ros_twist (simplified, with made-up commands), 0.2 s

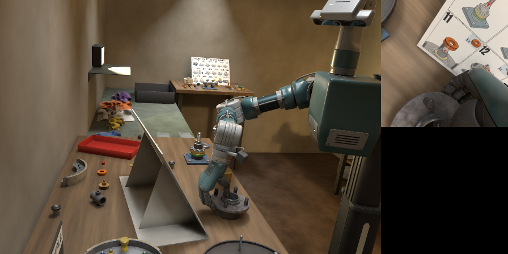R 362 140 46, -39 -22 -89, 77 46 -45, 19, tips 15 29 122, 23 65 124, 4 61 123, -12 65 121, -28 64 109. Base. Camera 342 1031 555, 14 -95 -29, -98 -17 8

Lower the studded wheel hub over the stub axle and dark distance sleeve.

twist: {linear: {x: 0.002, y: -0.003, z: 0.004}, angular: {x: 0.00, y: 0.00, z: 0.00}}
gripper: {position: 0.004}
thumb: {thumb_x: 0.000, thumb_y: 0.000, thumb_z: 0.000}
index: {index_x: 0.000, index_y: 0.000, index_z: 0.000}
middle: {middle_x: 0.000, middle_y: 0.000, middle_z: 0.000}
ring: {ring_x: -0.003, ring_y: -0.008, ring_z: -0.004}
little: {little_x: 0.000, little_y: 0.000, little_z: 0.000}
cmd_vel: {linear: {x: 0.000, y: 0.000}, angular: {z: 0.00}}
